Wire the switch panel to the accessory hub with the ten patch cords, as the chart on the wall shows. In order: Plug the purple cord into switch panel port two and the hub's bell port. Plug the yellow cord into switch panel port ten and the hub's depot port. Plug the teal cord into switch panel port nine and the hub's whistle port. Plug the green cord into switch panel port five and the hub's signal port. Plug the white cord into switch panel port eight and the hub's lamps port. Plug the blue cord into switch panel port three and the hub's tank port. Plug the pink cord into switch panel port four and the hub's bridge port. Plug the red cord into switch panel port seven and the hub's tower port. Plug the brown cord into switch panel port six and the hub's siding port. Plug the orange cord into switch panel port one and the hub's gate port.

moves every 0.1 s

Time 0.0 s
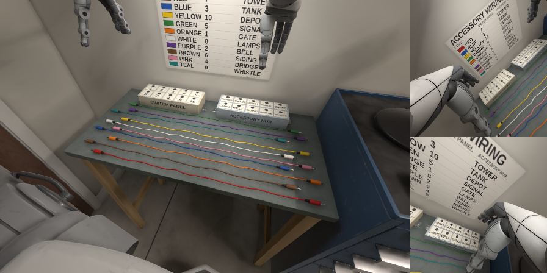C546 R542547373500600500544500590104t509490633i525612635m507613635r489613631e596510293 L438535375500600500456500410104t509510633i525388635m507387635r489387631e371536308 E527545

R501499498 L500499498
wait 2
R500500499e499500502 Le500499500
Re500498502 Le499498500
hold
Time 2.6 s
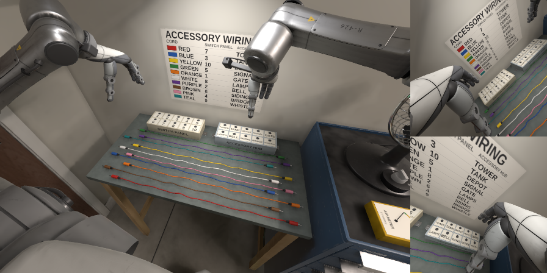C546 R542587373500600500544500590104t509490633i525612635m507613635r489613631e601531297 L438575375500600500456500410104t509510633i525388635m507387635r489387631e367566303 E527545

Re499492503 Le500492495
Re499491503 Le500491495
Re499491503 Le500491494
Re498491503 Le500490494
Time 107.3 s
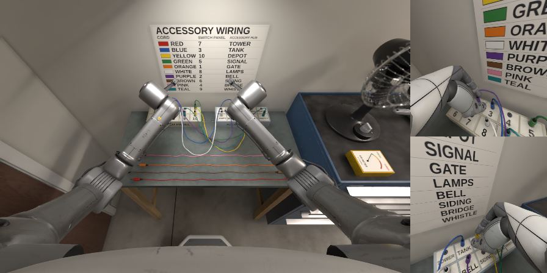C555 R543641402472591531568496573005t516535634i517565636m506548582r489543571e581626295 L456642402527591532570504428006t516465634i517433635m507452582r489457571e423627291 E500554

R522479474492493484500 L490478476492507516500m500501498
R524486471492493484500m500499499e526492500 L488485471492508517500m500500499
R526493469492493483500 L486492467492507517500
R527498469492493483500 L487497466492507517500
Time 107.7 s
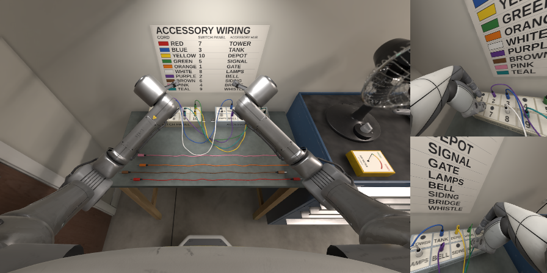C555 R552635392490597521560489580004t516535634i517565636m506547581r489543571e592623294 L451635391510597521561511422005t516465634i517434635m507453581r489457571e417625291 E500554

R527501469492493483500i500501500 L487501467492507517500e481496495
R526502469492493483500 L486503467492507517500
R526502469492493483500 L486504467492507517500
R527503468492493484500 L486504466492507516500
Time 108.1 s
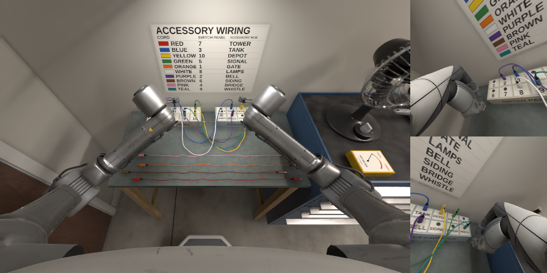C555 R567637377516598510546484587004t516535634i517565636m506547581r489543571e603622289 L443636375484598510548516414005t516465634i517434635m507453581r489457571e409624287 E500554

R527503468492493484500e528491488 L486503466492507516500
R527503468492493483500 L487504466492507517500
R527503468492493483500 L487505466492507517500e482495493
R526504468492493483500 L486506467492507517500e482494492
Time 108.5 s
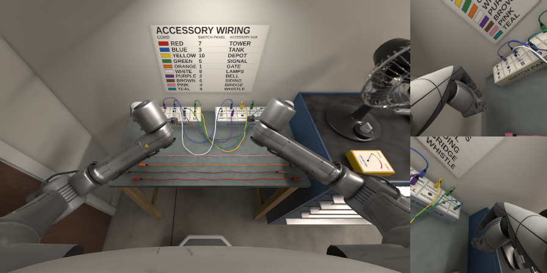C555 R578638366536593504534483592004t516535634i517565636m506547581r489543571e615618282 L438638362464593503536517408005t516465634i517434635m507453581r489457571e401623283 E500554

R525507469492494483500 L487512469492506517500e485496491
R524512470492494483500 L489519472492506517500
R520522476492494484500 L492528479492507517500
R514533483492494484500 L495534486493507516500
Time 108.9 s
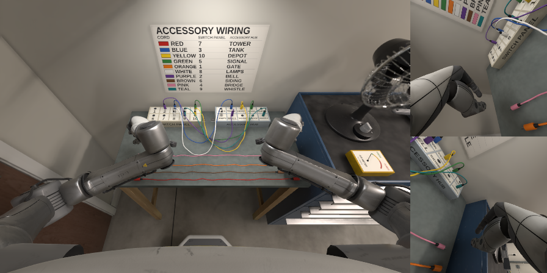C555 R591643353560580499519487597004t516535634i517565636m506547581r489543571e624615275 L431645349439580498521513403005t516465634i517434635m507453581r489457571e395622279 E500554

R507539490492493483500 L499537493493507516500
R501540496493493484500e493504505 L501536498492507516500e508502507
R498535499493494484500e490504510 L502531499493506516500e509500510
R498529499493494485500 L501526499493506515500
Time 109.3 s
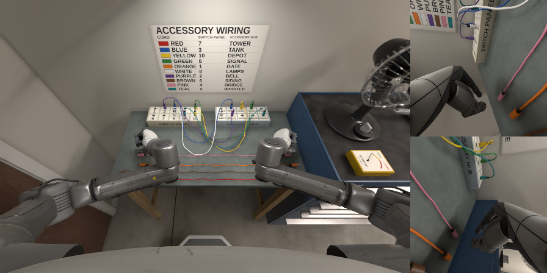C555 R593658350577564498509493599004t516535634i517565636m506547581r489543571e622616276 L431658348423564496510506401005t516465634i517434635m507453581r489457571e398623280 E500554

R498520498494494488500 L501517498494505512500
R499511498496496492500 L501510498496504508500e507504500
R499504499498498496500 L500504499498503504500e505504498
L500501499
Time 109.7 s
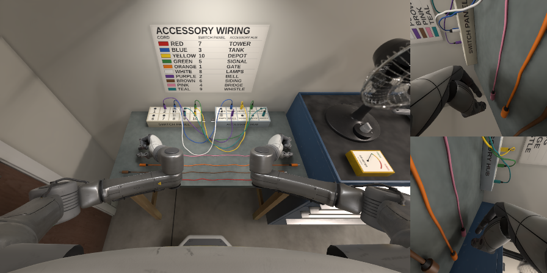C555 R593665350587550499501500600004t516535634i517565636m506547581r489543571e619618278 L431665348413550498502500400005t516465634i517434635m507453581r489457571e401624281 E500554

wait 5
L499500499
hold
hold
hold
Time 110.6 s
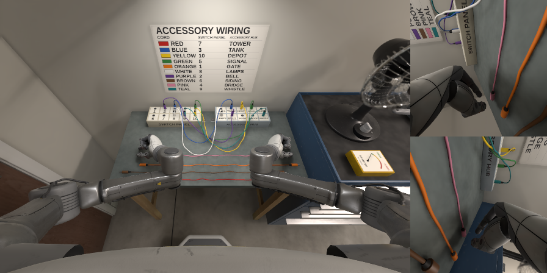C555 R593665350587550499501500600004t516535634i517565636m506547581r489543571e619618278 L431665348414550498502500400005t516465634i517434635m507453581r489457571e401624281 E500554

R499504499 L500503498
R499509498500499500500 L500508498
R499512498 L500512499
R500513499 L501513499500501500500
